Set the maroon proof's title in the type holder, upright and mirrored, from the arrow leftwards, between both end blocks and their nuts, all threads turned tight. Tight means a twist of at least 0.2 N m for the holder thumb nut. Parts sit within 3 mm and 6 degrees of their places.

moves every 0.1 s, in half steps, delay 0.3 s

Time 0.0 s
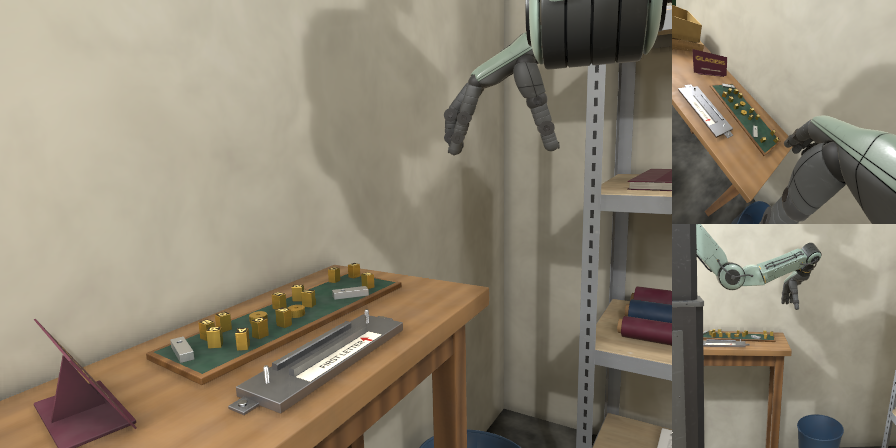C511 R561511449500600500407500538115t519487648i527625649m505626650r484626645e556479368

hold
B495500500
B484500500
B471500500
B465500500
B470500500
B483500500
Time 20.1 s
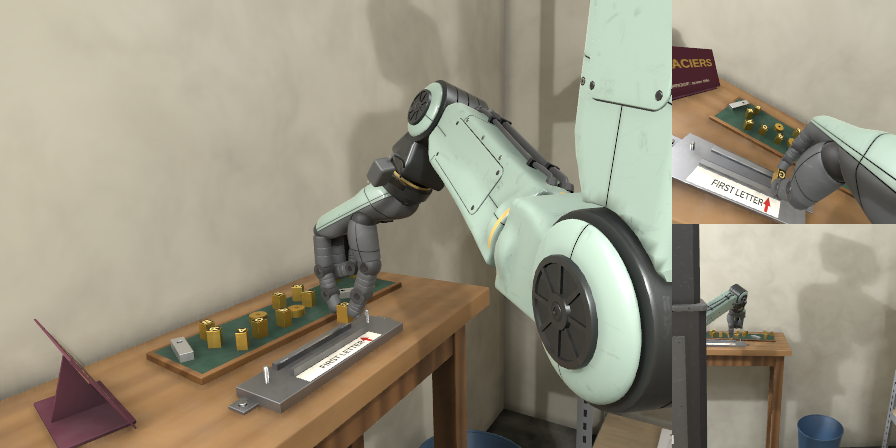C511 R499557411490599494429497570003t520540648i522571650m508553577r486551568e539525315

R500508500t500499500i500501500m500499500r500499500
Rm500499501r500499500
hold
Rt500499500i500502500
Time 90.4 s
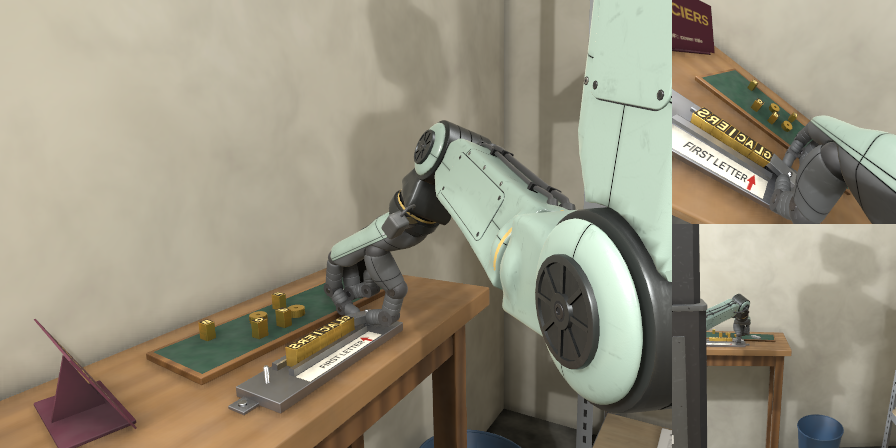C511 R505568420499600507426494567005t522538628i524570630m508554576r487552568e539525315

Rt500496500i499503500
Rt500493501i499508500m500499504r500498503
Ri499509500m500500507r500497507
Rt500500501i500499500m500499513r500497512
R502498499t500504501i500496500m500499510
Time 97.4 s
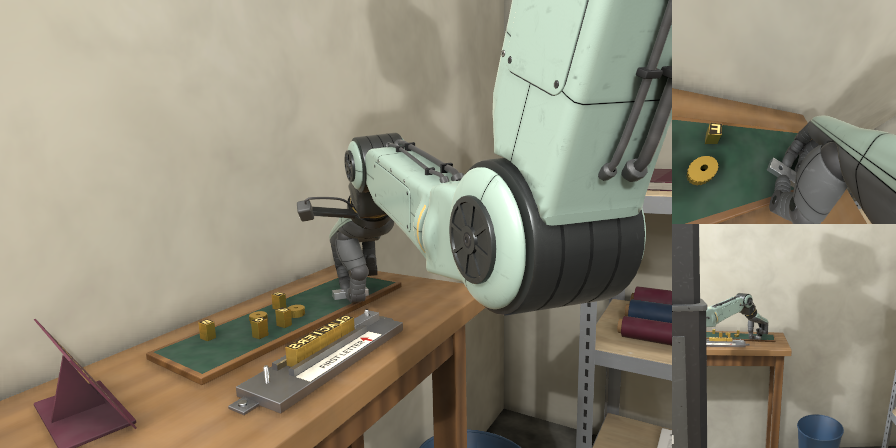C511 R501569451499600505483495598004t522538628i525570630m508552587r487548577e532520336

R497460491500496500500i501493497m500500496r500500497
R490460470500490500500m500500496r500501497
R481468446500484500500
R472482420500476500500m500500497r500501497
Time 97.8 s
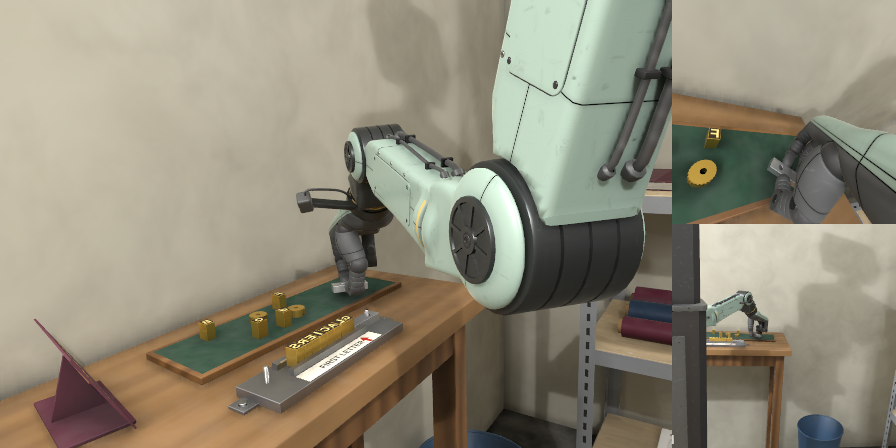C511 R501565451499600505482495598004t522539628i524570630m508552582r487548573e532520336

R465494400500468500500
R463498388500466500500m500501498r500501497
R460500384498464499500
R460502383498464501500
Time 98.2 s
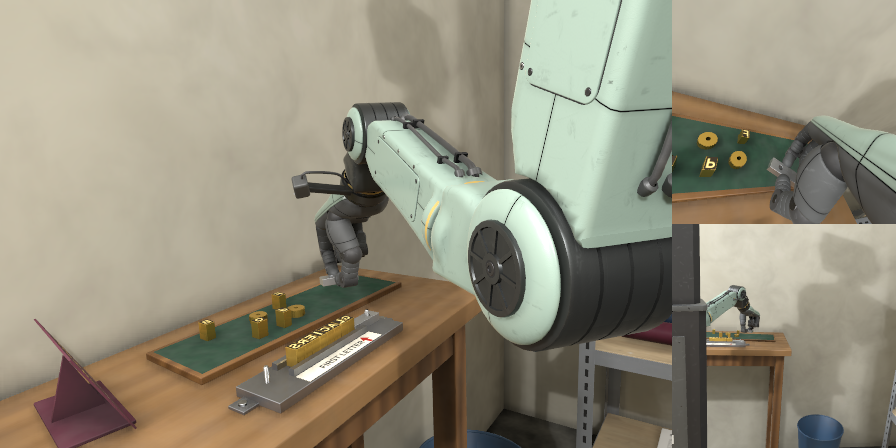C511 R496559437498600506467494594004t522539628i524570630m508552578r487549570e534522328

R459502385498464501500m500501499r499502499
R461502388498464501500
R462502390498466501500
R467506407498470501500
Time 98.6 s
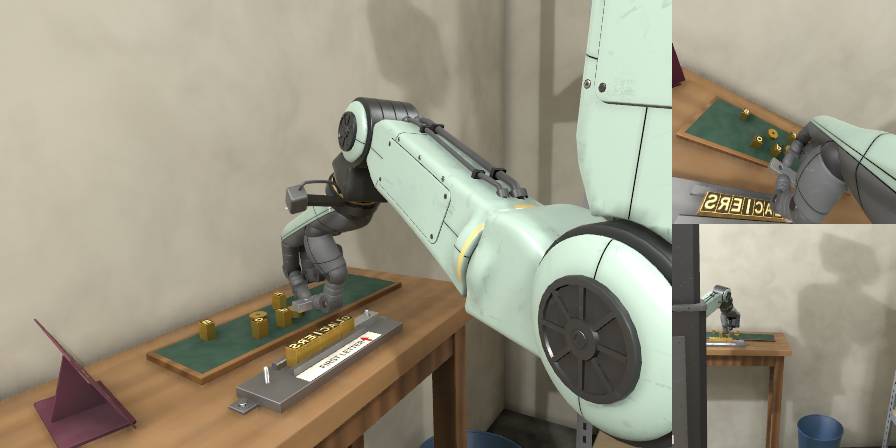C511 R488559412497600505444494582004t522539628i524570630m508553577r487550568e538526310

R474510425498476501500
R483510451498486501500
R490508476498492499500
R496506493
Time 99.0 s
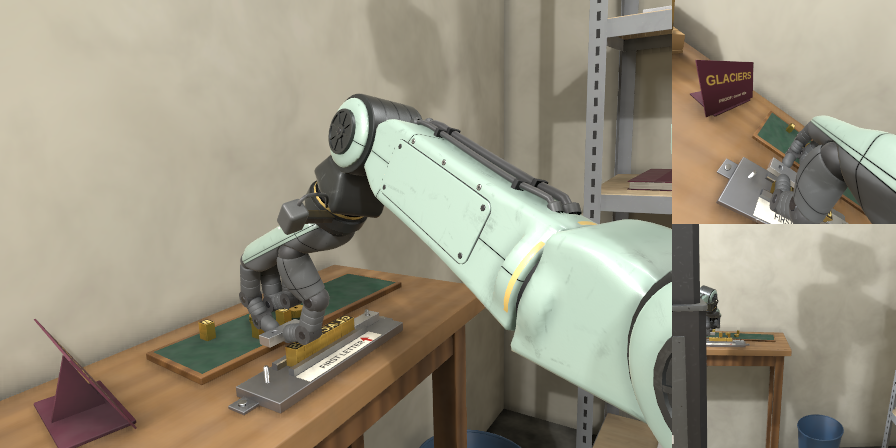C511 R481560392496600505427494568004t522539628i524570630m508554576r486552567e543526296

hold
R500500500
R500498500499500502500
hold
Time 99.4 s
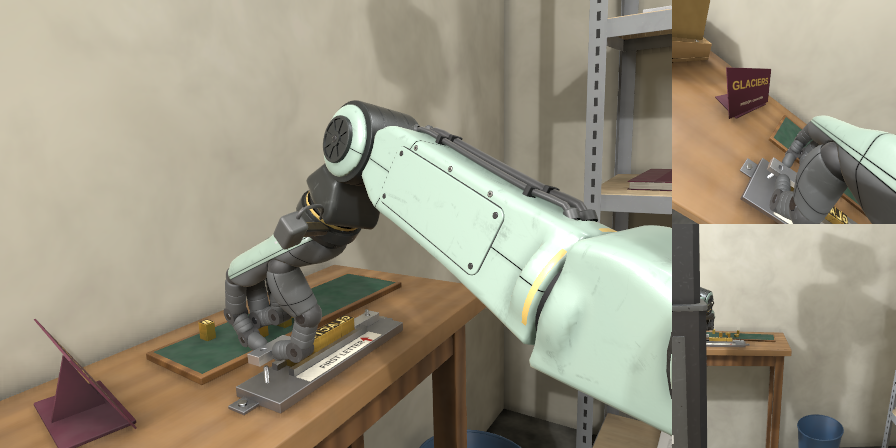C511 R478562385496600504422495562004t522539628i524570630m508554576r486552567e545525293

R500500500
hold
R500502500
R500504500499502498500
R500508500
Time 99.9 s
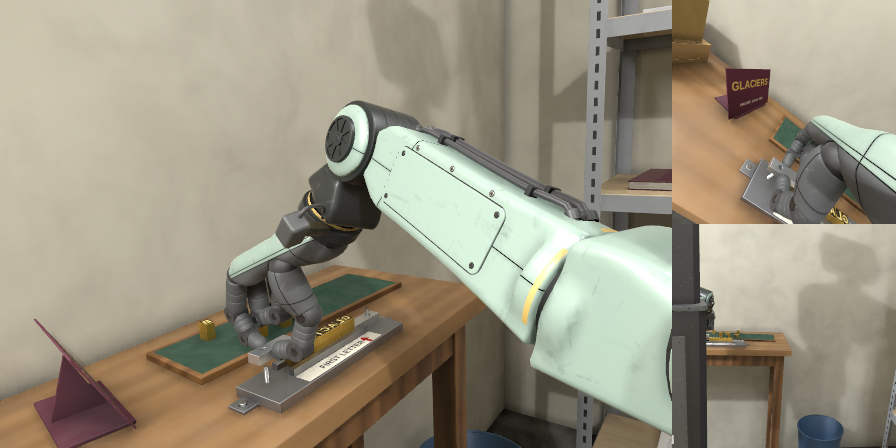C511 R478562385496600503422495562004t522539628i524570630m508554576r486552567e545525293

R501510502501502498500
R501514502
R502516501
R500518500
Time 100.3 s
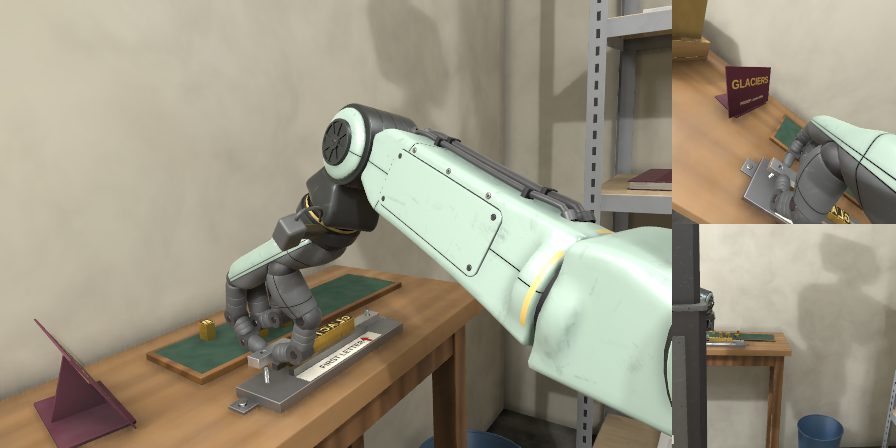C511 R478563385497600503423496563004t522539628i524570630m508554576r486552567e545525293

R500518500t500506498i501494497
R500516500t500502499i500497499
R500510500t500499500i500501500
hold
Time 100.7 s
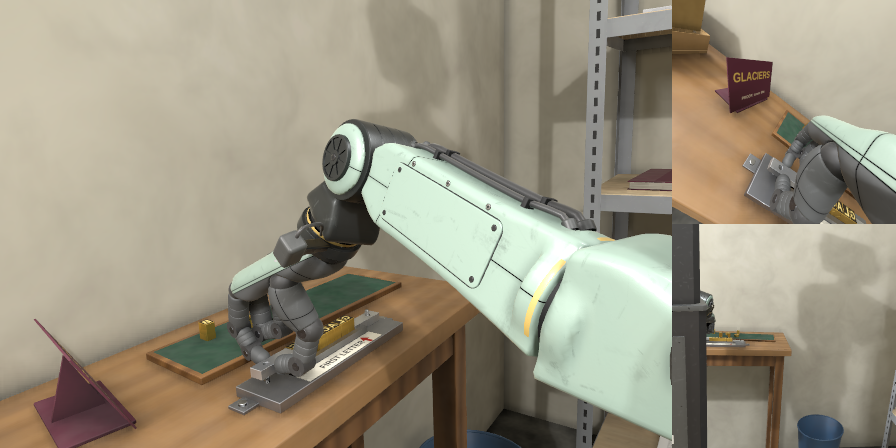C511 R479566385497600503423496564004t522539628i524570630m508554576r486552567e546525293

Rt500499500
Rt500499500i500501500
Rt500497500i499503500
Rt500494502i499508500m500499503r500499502
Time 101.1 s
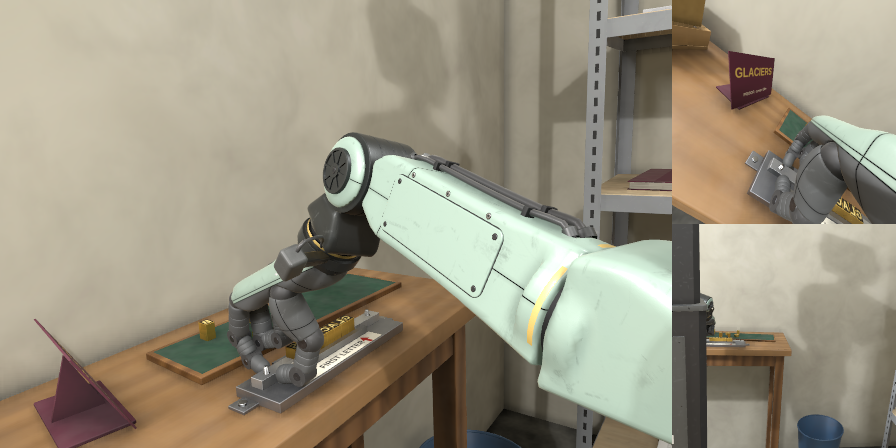C511 R478569385497600503423496564006t522538628i524571630m508554576r486552567e546525292

Rt500494502i499508500m500499507r501497507
Rt500496500i499505500r501497508
R500496500i500501500m500500507r501498508
R500488500m500500507r500499506
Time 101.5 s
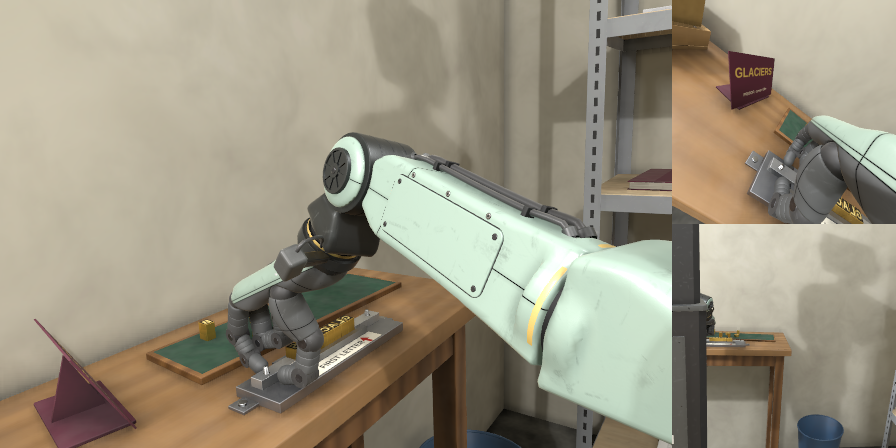C511 R478569385497600503423496564012t522534629i523576630m508553577r486551568e546525292

R501474504t500501500
R499462510t500499500i500503500m500500504
R493462531500506500500r500500501
R488472555500510500500t500499500
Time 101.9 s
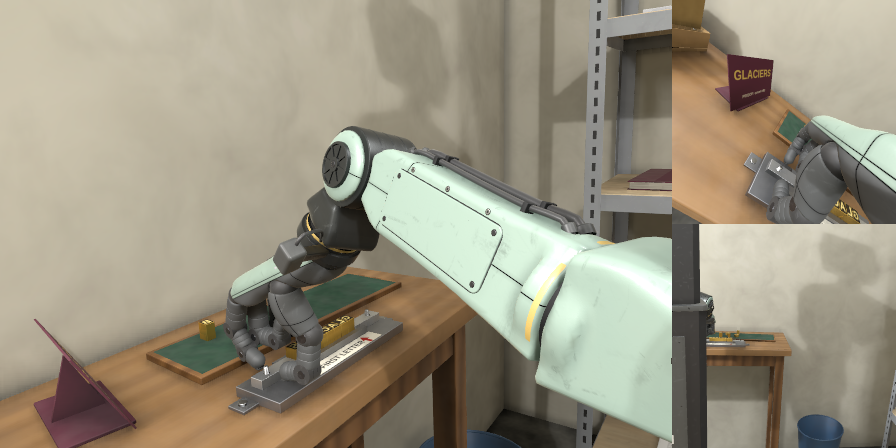C511 R478567385497600503423496564016t522531628i523579630m508553587r487548578e546525293

R483486583500514500500
R479494604500516500500
R477498612500518500500
R477498612502518501500
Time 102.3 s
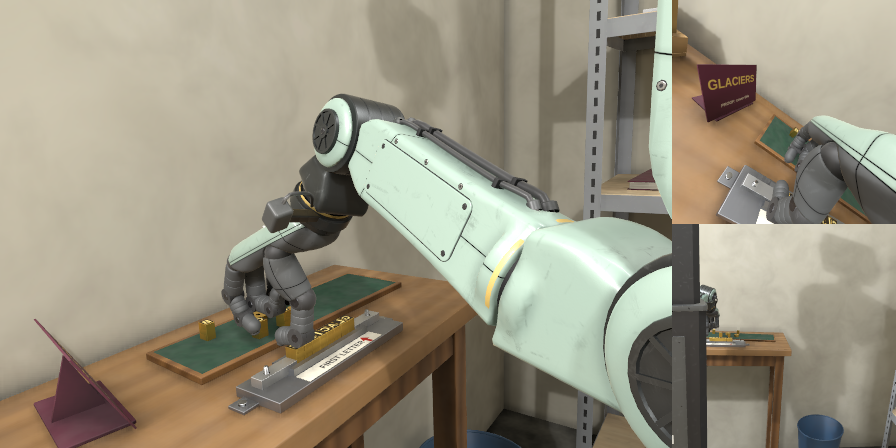C511 R477560394497600503426496568018t522530628i523582630m508553589r487548579e542526299

R479500598502516501500
R485504579502514501500
R490506553504510501500
R494504527
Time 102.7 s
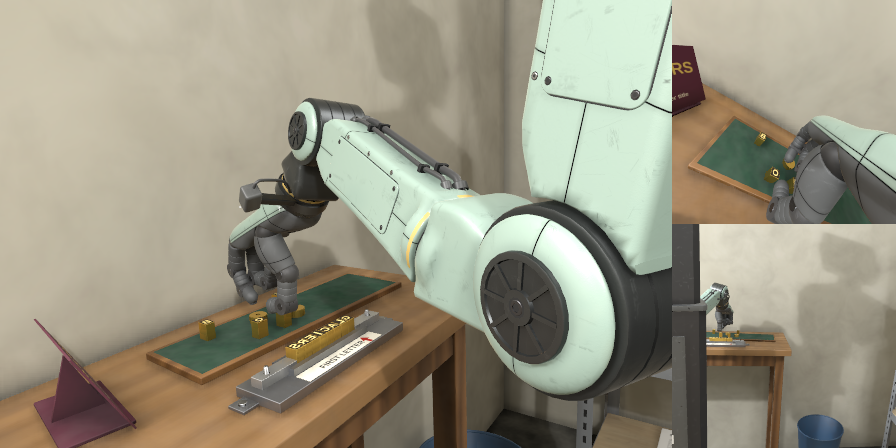C511 R472559418497600503436496577018t522531629i523582630m508553589r487548579e533524319

R497502510502502501500
hold
hold
R498508501
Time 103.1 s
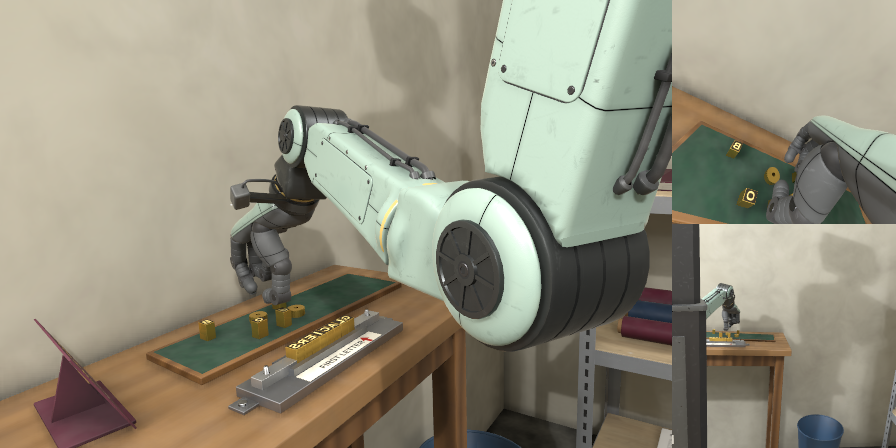C511 R470560429497600504441495580018t522531629i523582630m508553589r487548579e529522328

R495514503
R493524502
R493532502
R496530501
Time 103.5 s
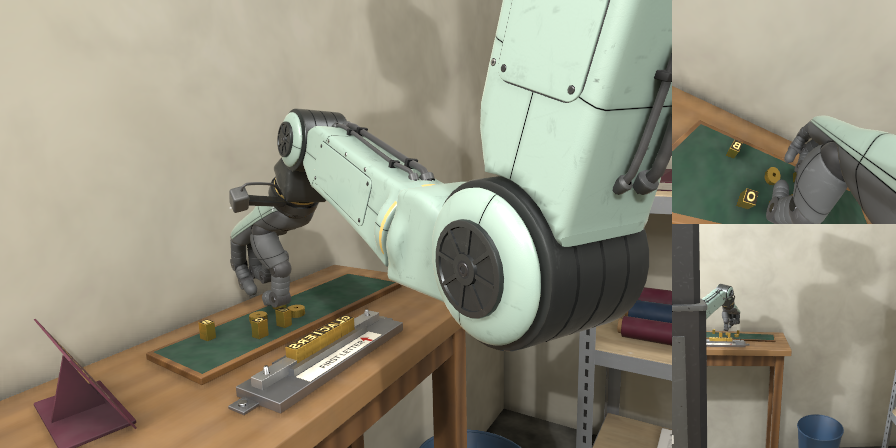C511 R469561429497600504441495581018t522531629i523582630m508553589r487548579e528522329

R498526499t500502500i500498500
R500518500t500505500i500495500
R500510500
Ri500495500
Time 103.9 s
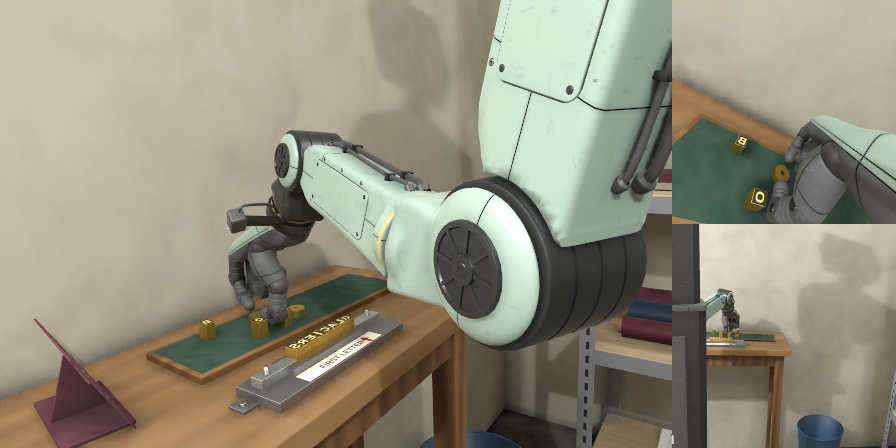C511 R468567429497600504441495581018t522531629i523582630m508553589r487548579e528522329

R500504500i501495500
Ri501495500
Rt500498500i500499500
Rt500501499i500498498m500500499r500500499
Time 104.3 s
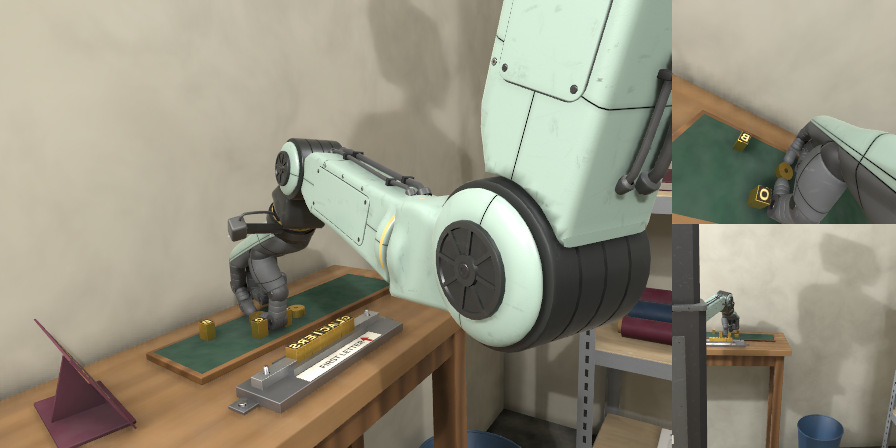C511 R468569429497600504441495581012t522534629i523577631m508553589r487548579e528522328

Rt501504498i501496497m500499496r500500497
Rt501506499i501495498r500500496
Rm500500496
Rt501505499i501494498m500500496r500500497
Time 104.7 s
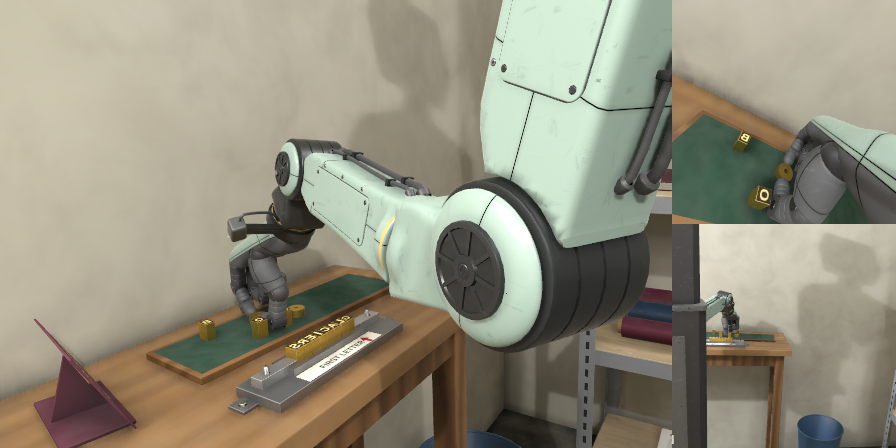C511 R468569429497600504441495581011t522533628i524575630m508553589r487548579e528522328

R499502502i501493498m500500496r500500497
R499496502t500506498m500500496r500500497
R500488500m500500496r500501497
R501474498m500500496r500501497
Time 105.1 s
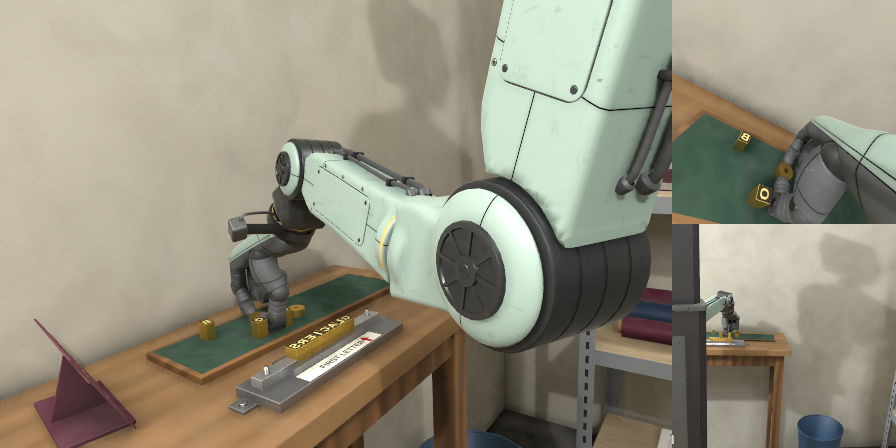C511 R468569429497600504441495581009t523535628i524575630m508552583r487548575e528522328

R502462492
R505462476500496500500i501493497m500501497r500501497
R508470454500492500500
R513480429500488500500
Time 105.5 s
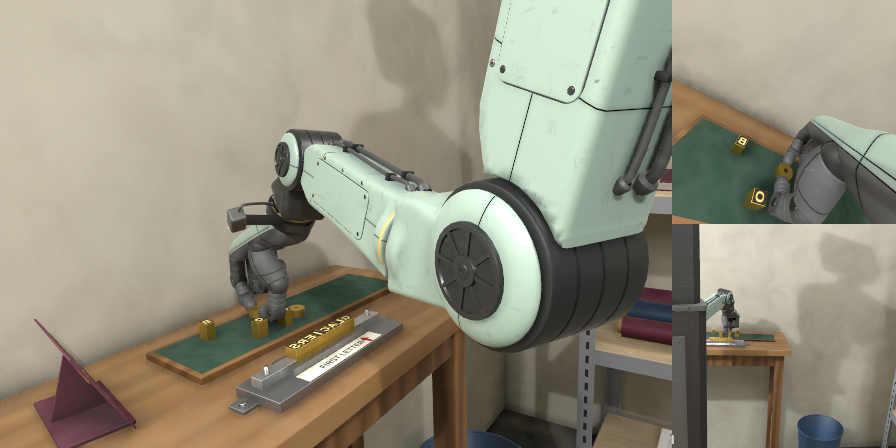C511 R468565429497600504441495581009t522536628i524575631m508552578r487549571e528522328

R517492407500486500500m500501499r500502499
R521498396500484500500
R522500392498482499500
R518502397498482499500
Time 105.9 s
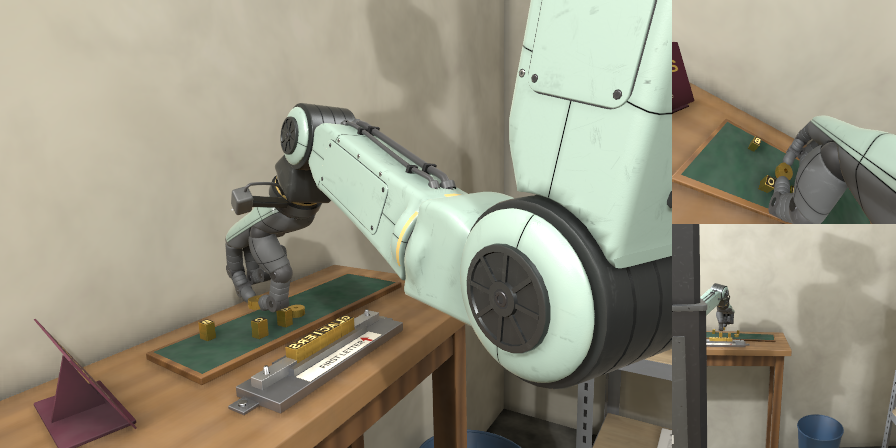C511 R471559417497600505436494576009t522536628i524575631m508553576r487550568e532524321

R516506407498484501500
R514510425498486501500
R510512445498490499500
R506512466498494499500
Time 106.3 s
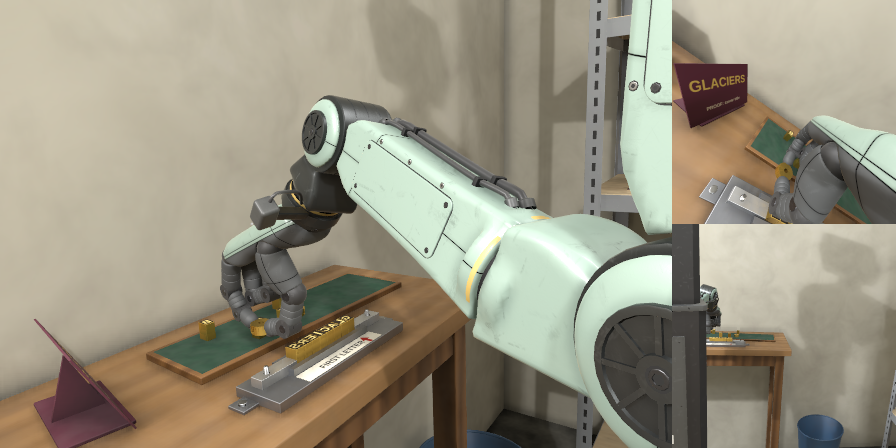C511 R475559394496600505426494568010t522536628i524575631m508554576r487552568e540526303

R502510486
R501506496
hold
hold
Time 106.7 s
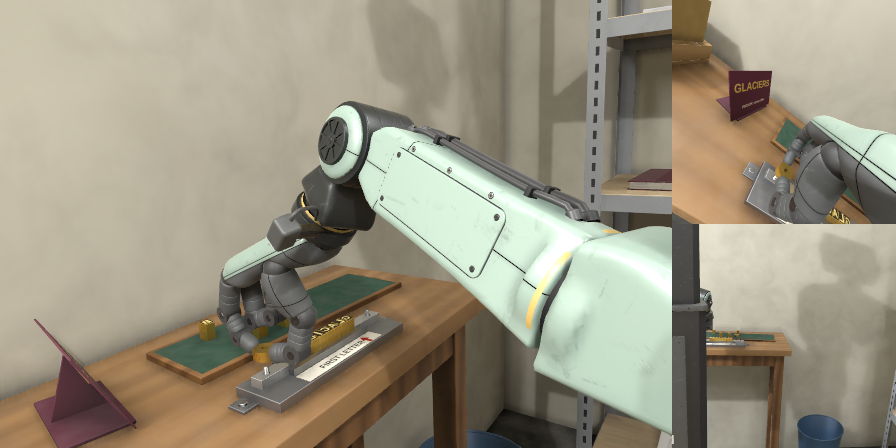C511 R477562383496600504422494563010t522536628i524575631m508554576r487552568e546525292

hold
R500504500
R500508500502500501500
R500510500
R500512500t501504499i501495498
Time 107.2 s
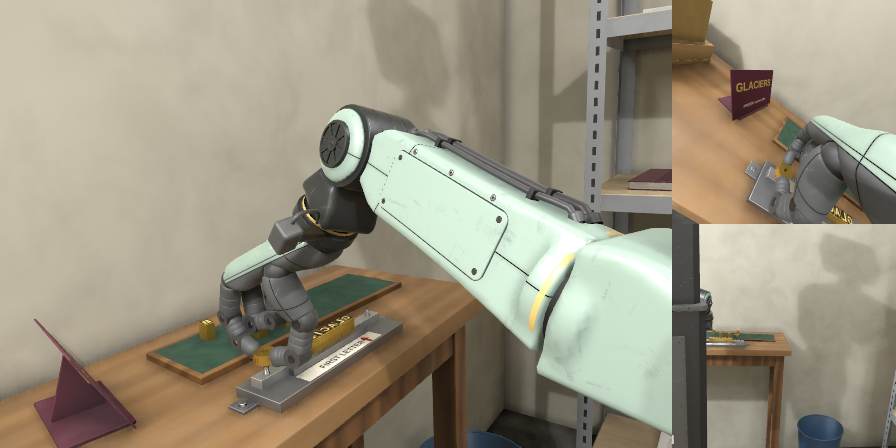C511 R477562383496600504422494563010t522536628i524575631m508554576r487552568e546525292

R500510500t500501499i500498499
R500506500t500499500i500501500
R500504500
Rt500499500i500501500
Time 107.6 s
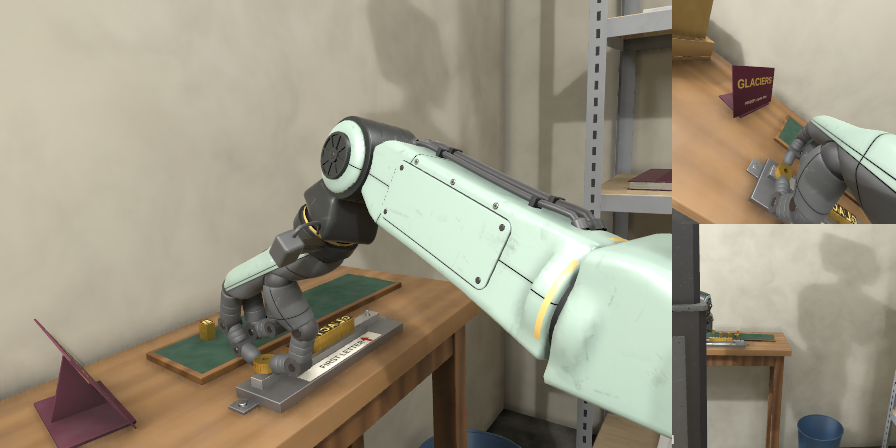C511 R477565383495600504422494563010t522536629i524575631m508554576r487552568e547525291

Rt500498500i500501500
Rt500497501i500502500
Rt500497501i500502500
Rt500498500m500500501r500500501
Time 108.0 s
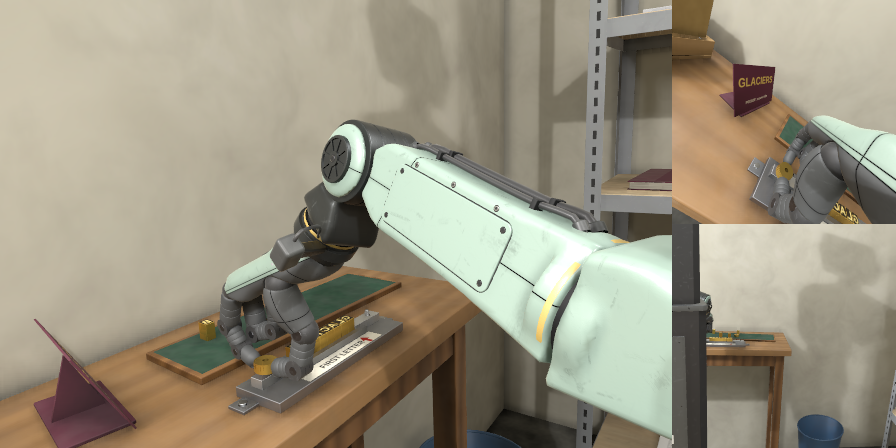C511 R477565383495600504422494563012t522534628i524576631m508554576r487552568e547525291

R499500496t500501500i500502500m500499506r500498505
R497498474m500499507r500497508
R499498460498500499500m500500507r500497508
R521498500m500500507r500499506
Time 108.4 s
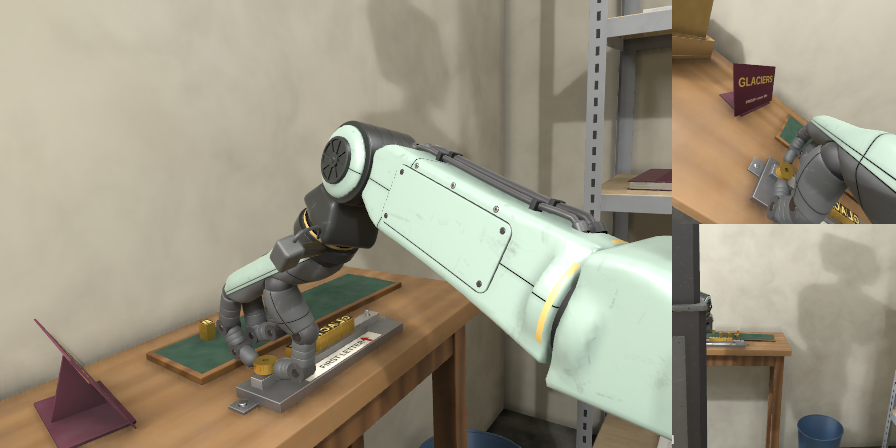C511 R477565383495600504422494563016t522531629i524579631m508554576r487552568e547525291

R537500551i499499499m500499506
R515502567
R482500547i500494498
R456498493i500498500r500500501
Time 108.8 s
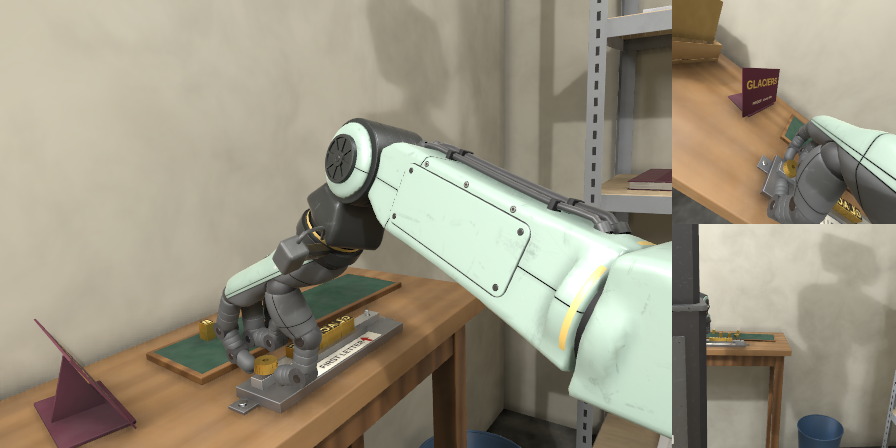C511 R479565381496600504422494562018t522533629i524585633m508553586r487549577e549524288

R453500442i500499500m500500501
R483498430i500501500
R513500450t509505498r500500501
R539504508t503502499
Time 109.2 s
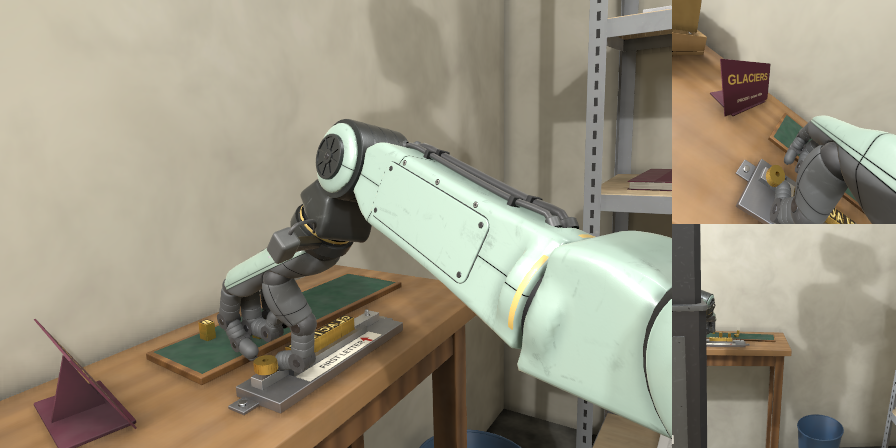C511 R476565386497600503422495563016t514530630i523579630m508552588r487549578e544525295

R545500559t501501499
R522500573
R486500548t499499500i499495499
R456498493i500499500
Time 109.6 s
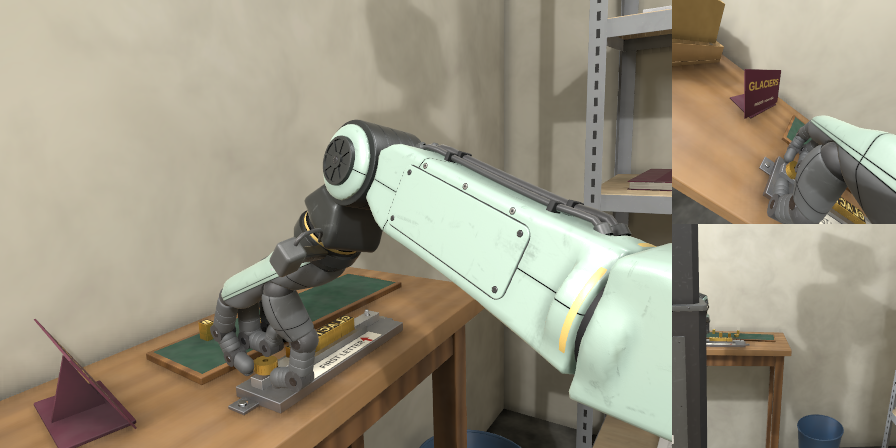C511 R478565380495600504422494562016t523534629i524584632m508552589r487549579e549524288

R451500441
R481500430
R512500447t512503499
R538502505t504502499
